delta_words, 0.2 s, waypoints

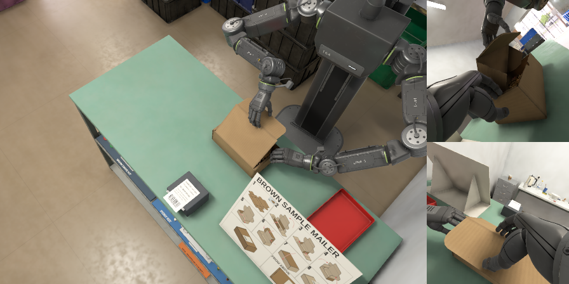R 238 1103 707, 25 93 -27, -69 -2 -72, 58, tips 12 3 104, 18 74 105, 3 74 105, -11 74 102, -23 75 92. L 299 1207 597, -56 81 19, 76 59 -26, 26, tips 13 -20 104, 18 -59 105, 3 -58 105, -11 -59 102, -23 -61 92. Base. Camera 2084, 4 88 48, 100 -4 0

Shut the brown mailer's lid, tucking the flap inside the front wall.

R left 1 down 5 near 1 tipnear 1 tipleft 1 open 5t500497500i500504500m500504500r500506500l500504498 L down 8 near 1 tipright 1 close 15t500500500i500515496m500500500r500499500 B500500500
